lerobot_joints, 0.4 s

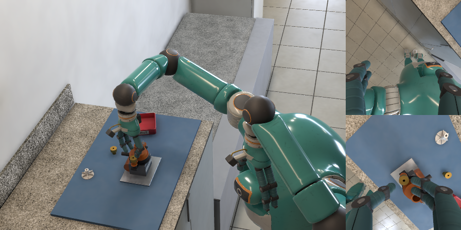R joints 92 89 -59 110 107 -99 118, 416 -330 1076, 0 0 -100, 28 -96 0, 30, tips 0 -24 145, 12 23 147, -12 23 147. L joints 138 75 -60 110 -36 116 -5, 247 177 1300, 0 0 -100, 0 -100 0, 126, tips 0 75 145, 12 -74 147, -12 -74 147. Torso joints 465. Base. Camera 763 991 2288, -28 -73 -62, -91 40 -6
{"right_j1.pos": 92.1, "right_j2.pos": 89.3, "right_j3.pos": -59.3, "right_j4.pos": 110.0, "right_j5.pos": 106.9, "right_j6.pos": -99.1, "right_j7.pos": 118.5, "right_grip.pos": 24, "right_thumb_x.pos": 0.0, "right_thumb_y.pos": -24.3, "right_thumb_z.pos": 145.3, "right_index_x.pos": 11.5, "right_index_y.pos": 22.9, "right_index_z.pos": 146.6, "right_middle_x.pos": -11.5, "right_middle_y.pos": 23.1, "right_middle_z.pos": 146.8, "left_j1.pos": 138.1, "left_j2.pos": 74.6, "left_j3.pos": -59.7, "left_j4.pos": 110.3, "left_j5.pos": -35.8, "left_j6.pos": 115.6, "left_j7.pos": -4.9, "left_grip.pos": 100, "left_thumb_x.pos": 0.0, "left_thumb_y.pos": 75.1, "left_thumb_z.pos": 145.4, "left_index_x.pos": 11.5, "left_index_y.pos": -74.1, "left_index_z.pos": 146.5, "left_middle_x.pos": -11.5, "left_middle_y.pos": -74.1, "left_middle_z.pos": 146.5, "t1.pos": 465.2, "forward.pos": 0.0, "left.pos": 0.0, "turn_left.pos": 0.0}

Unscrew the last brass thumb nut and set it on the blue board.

{"right_j1.pos": 89.5, "right_j2.pos": 89.5, "right_j3.pos": -60.6, "right_j4.pos": 111.8, "right_j5.pos": 104.9, "right_j6.pos": -95.7, "right_j7.pos": 130.8, "right_grip.pos": 23, "right_thumb_x.pos": 0.0, "right_thumb_y.pos": -23.7, "right_thumb_z.pos": 145.3, "right_index_x.pos": 11.5, "right_index_y.pos": 23.1, "right_index_z.pos": 146.7, "right_middle_x.pos": -11.5, "right_middle_y.pos": 22.4, "right_middle_z.pos": 146.8, "left_j1.pos": 138.1, "left_j2.pos": 74.6, "left_j3.pos": -59.7, "left_j4.pos": 110.3, "left_j5.pos": -35.8, "left_j6.pos": 115.6, "left_j7.pos": -4.9, "left_grip.pos": 100, "left_thumb_x.pos": 0.0, "left_thumb_y.pos": 75.1, "left_thumb_z.pos": 145.4, "left_index_x.pos": 11.5, "left_index_y.pos": -74.1, "left_index_z.pos": 146.5, "left_middle_x.pos": -11.5, "left_middle_y.pos": -74.1, "left_middle_z.pos": 146.5, "t1.pos": 465.1, "forward.pos": 0.0, "left.pos": 0.1, "turn_left.pos": 0.0}
